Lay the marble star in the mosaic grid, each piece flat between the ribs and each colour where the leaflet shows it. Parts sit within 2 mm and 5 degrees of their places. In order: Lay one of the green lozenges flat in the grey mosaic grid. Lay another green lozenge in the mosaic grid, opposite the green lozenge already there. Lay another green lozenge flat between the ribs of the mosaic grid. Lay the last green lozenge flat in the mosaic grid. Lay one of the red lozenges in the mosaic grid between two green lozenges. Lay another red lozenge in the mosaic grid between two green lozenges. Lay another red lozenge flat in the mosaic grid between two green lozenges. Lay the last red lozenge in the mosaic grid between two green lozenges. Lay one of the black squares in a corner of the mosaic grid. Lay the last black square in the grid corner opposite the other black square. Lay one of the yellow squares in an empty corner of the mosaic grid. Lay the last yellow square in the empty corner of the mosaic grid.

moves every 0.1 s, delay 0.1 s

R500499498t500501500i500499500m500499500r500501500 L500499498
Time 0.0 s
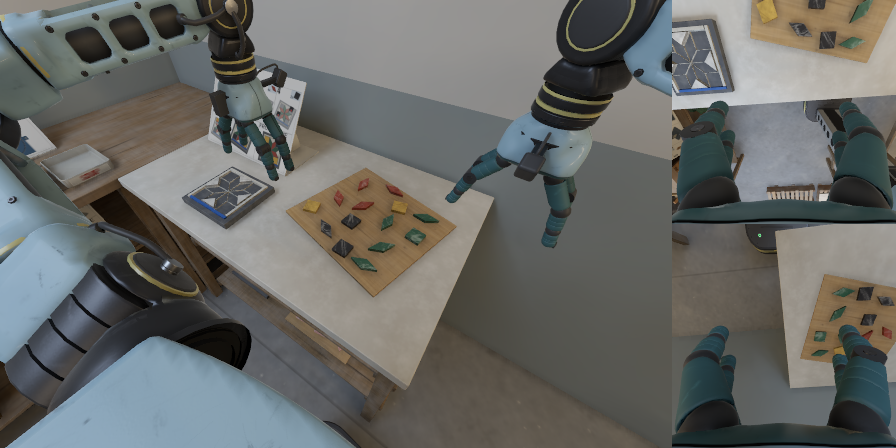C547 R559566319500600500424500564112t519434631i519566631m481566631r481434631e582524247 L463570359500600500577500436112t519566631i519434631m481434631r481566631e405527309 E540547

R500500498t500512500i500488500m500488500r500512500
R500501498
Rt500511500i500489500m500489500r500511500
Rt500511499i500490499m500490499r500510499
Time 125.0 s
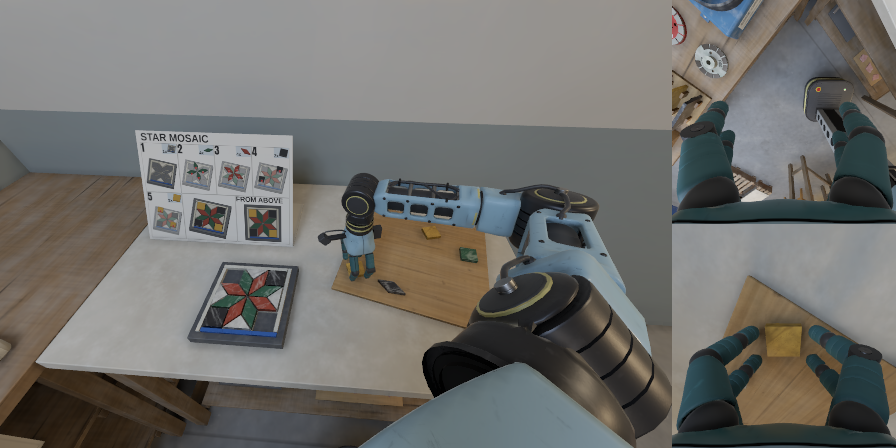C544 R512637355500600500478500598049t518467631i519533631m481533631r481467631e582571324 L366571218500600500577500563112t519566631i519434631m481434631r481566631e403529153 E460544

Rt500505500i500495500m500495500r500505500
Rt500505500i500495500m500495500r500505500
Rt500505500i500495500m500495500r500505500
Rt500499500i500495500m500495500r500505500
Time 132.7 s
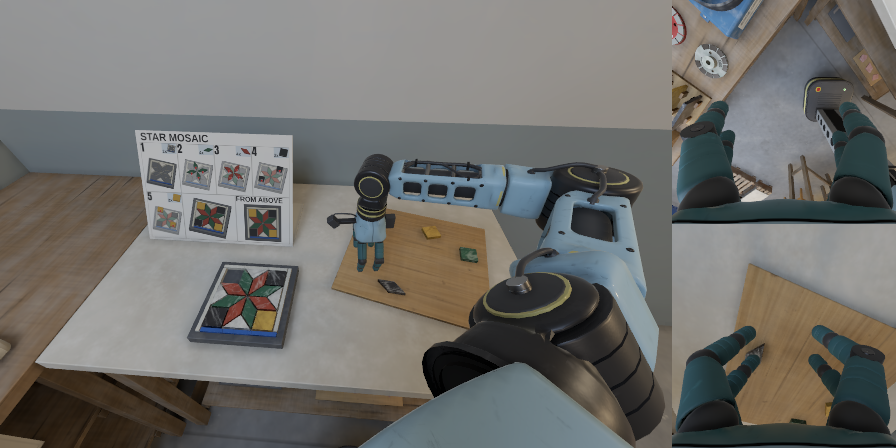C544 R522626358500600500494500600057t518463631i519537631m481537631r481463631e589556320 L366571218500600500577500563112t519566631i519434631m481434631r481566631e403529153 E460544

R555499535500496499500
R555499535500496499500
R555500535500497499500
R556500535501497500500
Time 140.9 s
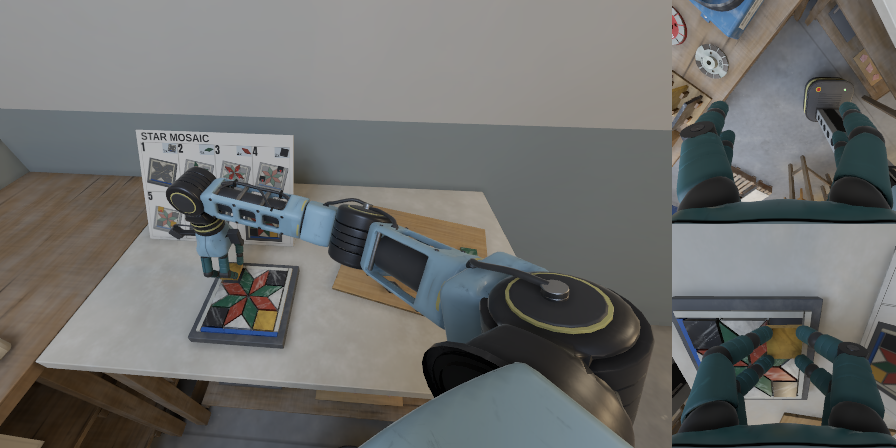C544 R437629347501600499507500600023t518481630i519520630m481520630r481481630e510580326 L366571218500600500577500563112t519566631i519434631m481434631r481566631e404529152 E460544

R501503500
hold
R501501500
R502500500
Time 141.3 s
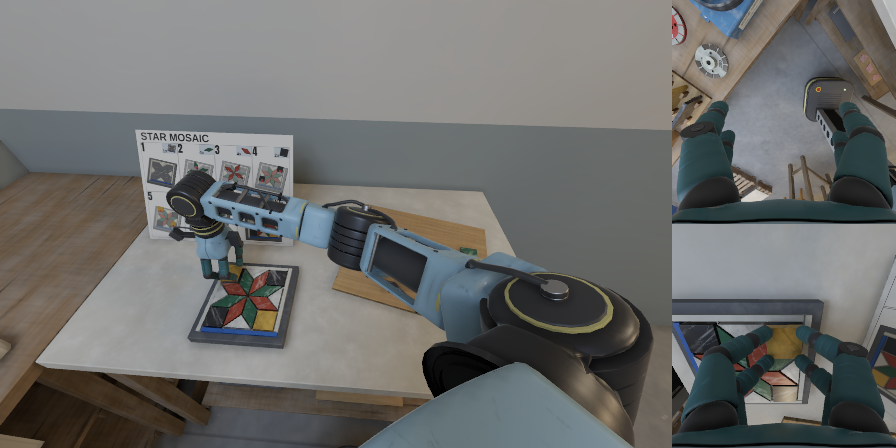C544 R436630347500600500507500600023t518481630i519520630m481520630r481481630e510580325 L366571218500600500577500563112t519566631i519434631m481434631r481566631e404529152 E460544

hold
hold
hold
R503500500
R504500501500501500500
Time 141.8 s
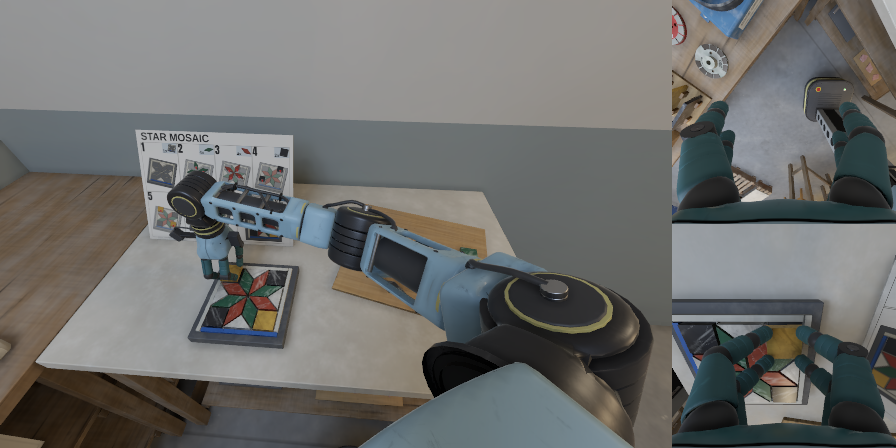C544 R436630347500600500507500600023t518481630i519520630m481520630r481481630e510580325 L366571218500600500577500563112t519566631i519434631m481434631r481566631e404529152 E460544

R504502501
R503503501
R502504500
R501504499
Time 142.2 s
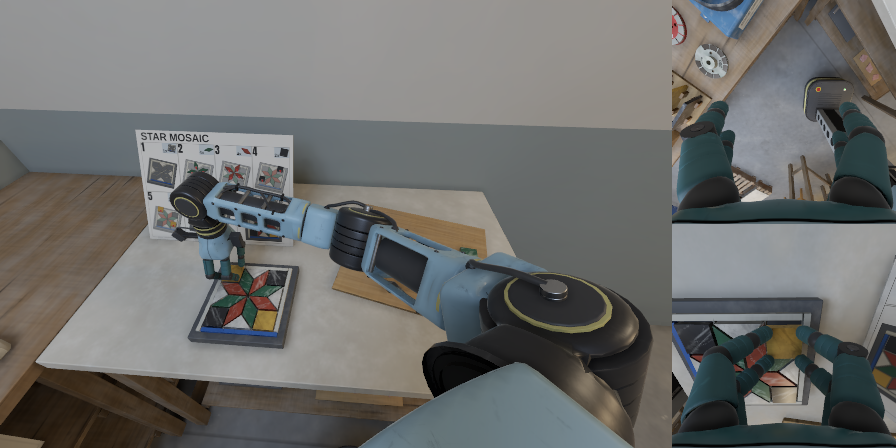C544 R437631347500600500507500600023t518481630i519520630m481520630r481481630e510581325 L366571218500600500577500563112t519566631i519434631m481434631r481566631e404529152 E460544

R501504499
R501504500
R502503500
hold
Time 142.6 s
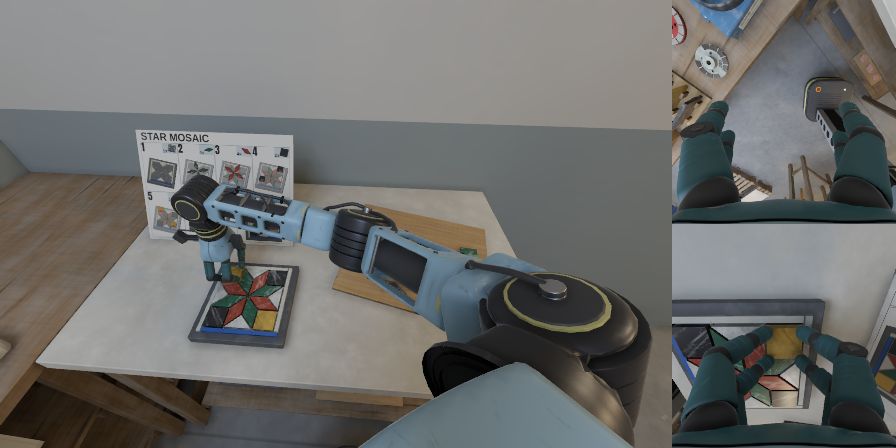C544 R437633347500600500507500600023t518481630i519520630m481520630r481481630e510581325 L366571218500600500577500563112t519566631i519434631m481434631r481566631e404529152 E460544

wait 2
Rt500511496i500481492m500480492r500520492
R501498500t500499499i500495498m500495498r500505498
Rt500485501i500513501m500512501r500487501
R501496500t500480501i500519501m500519501r500480501
R502493500i500520501m500521501r500479501
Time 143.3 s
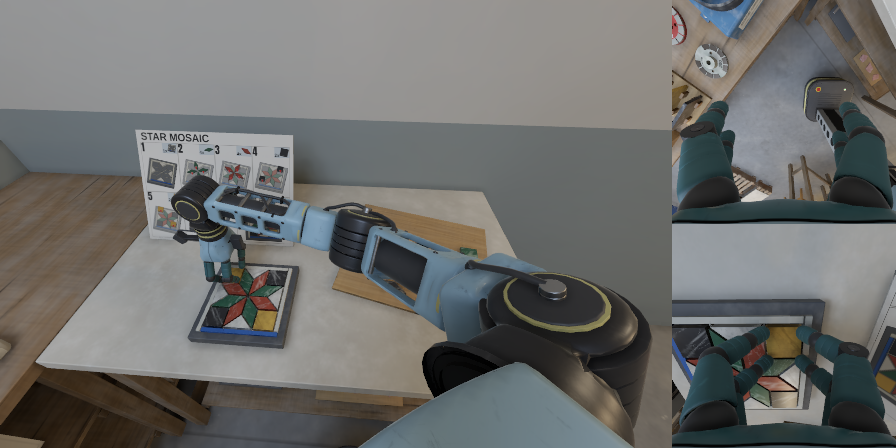C544 R437633347500600500507500600042t518469631i519528631m481527631r481473631e510581325 L366571218500600500577500563112t519566631i519434631m481434631r481566631e404529152 E460544

R503488500i500512500m500512500r500488500
R506480499i500505500
R511471499
R523465499500501500500
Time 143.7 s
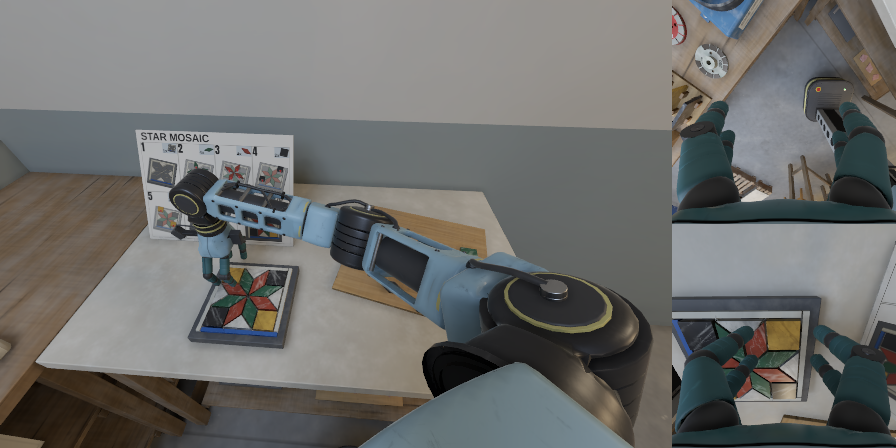C544 R438628347500600500508500600062t518461631i519539631m481539631r481461631e511581326 L366571218500600500577500563112t519566631i519434631m481434631r481566631e404529152 E460544

R536464499
R549471499e546493521
R557480498e555488522
R561487498e560486519
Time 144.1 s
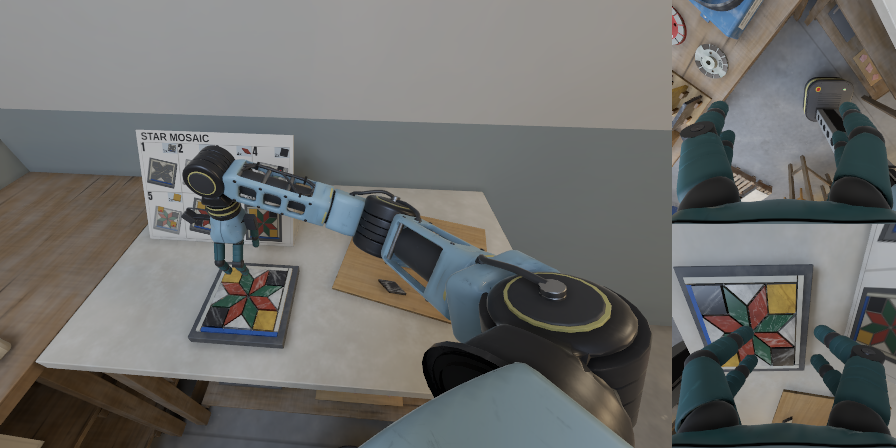C544 R452616347499600501508499600062t518461631i519539631m481539631r481461631e526578333 L366571218500600500577500563112t519566631i519434631m481434631r481566631e404529152 E460544

R562489497e561484514
R562490497e560485508
R562490497
R562490498
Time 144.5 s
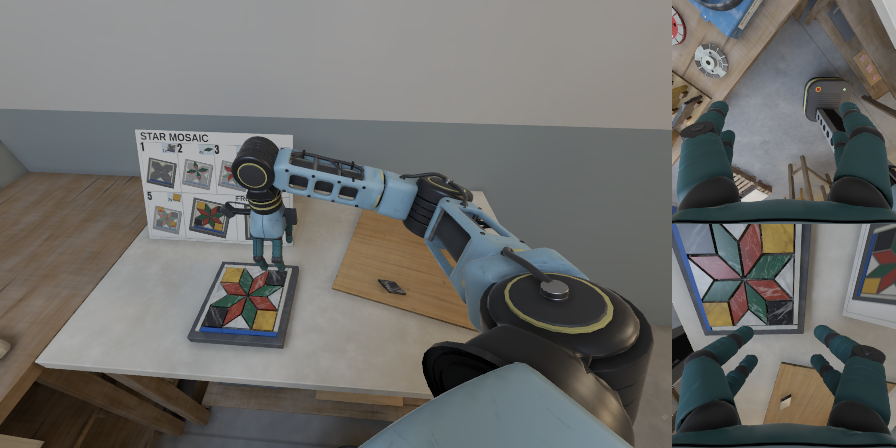C544 R470613346499600501508499600062t518461631i519539631m481539631r481461631e542574336 L366571218500600500577500563112t519566631i519434631m481434631r481566631e404529152 E460544

R560491498
R554491498
R546493498
R535494498
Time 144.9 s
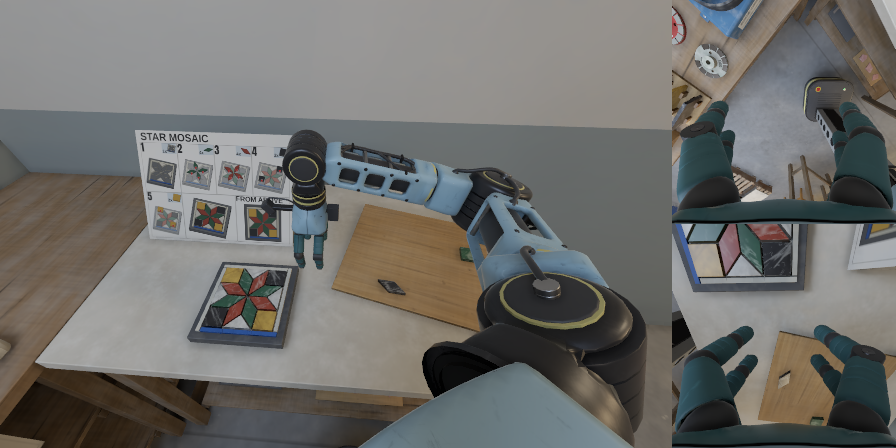C544 R489610345499600501508499600062t518461631i519539631m481539631r481461631e562570334 L366571218500600500577500563112t519566631i519434631m481434631r481566631e403529152 E460544

R524496499
R513498499
hold
hold
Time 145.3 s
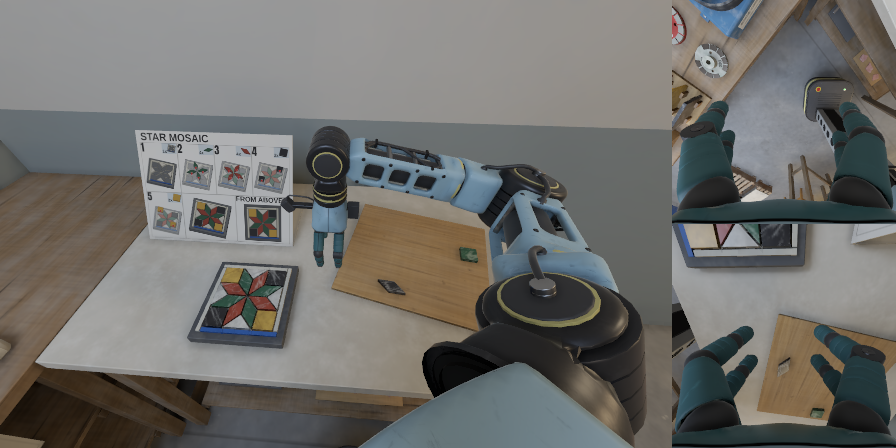C544 R497608345500600500508500600062t518461631i519539631m481539631r481461631e571567332 L366571218500600500577500563112t519566631i519434631m481434631r481566631e403529153 E460544

hold
hold
hold
R502500500
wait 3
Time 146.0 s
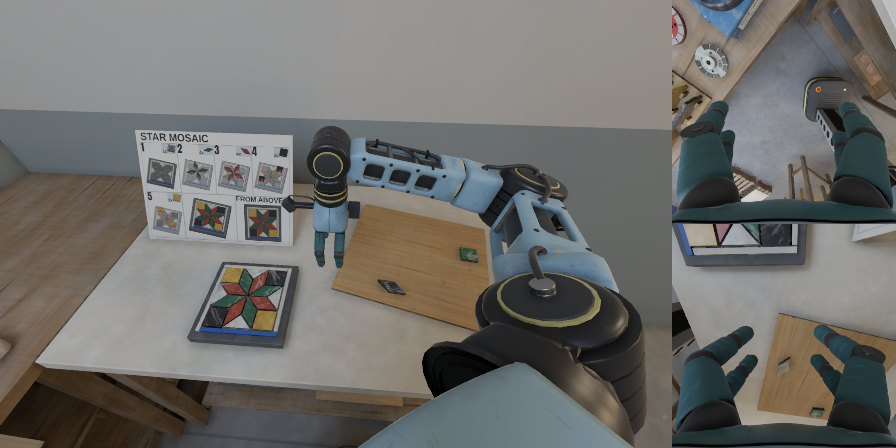C544 R498609345500600500508500600062t518461631i519539631m481539631r481461631e572567331 L366571218500600500577500563112t519566631i519434631m481434631r481566631e403529153 E460544

hold
hold
hold
hold
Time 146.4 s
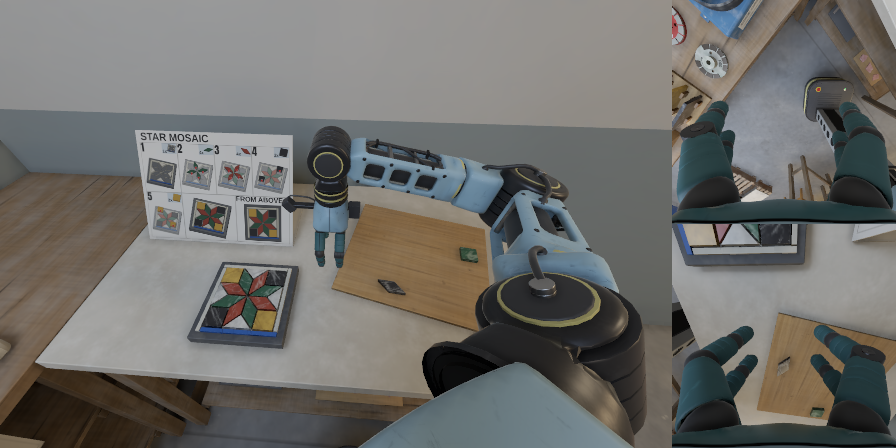C544 R498609345500600500508500600062t518461631i519539631m481539631r481461631e572567331 L366571218500600500577500563112t519566631i519434631m481434631r481566631e403529153 E460544

hold
hold
hold
hold
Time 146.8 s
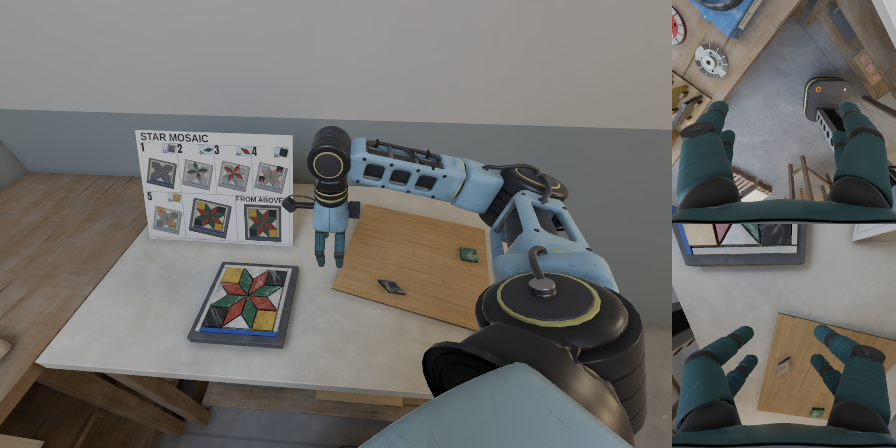C544 R498609345500600500508500600062t518461631i519539631m481539631r481461631e572567331 L366571218500600500577500563112t519566631i519434631m481434631r481566631e403529153 E460544

done
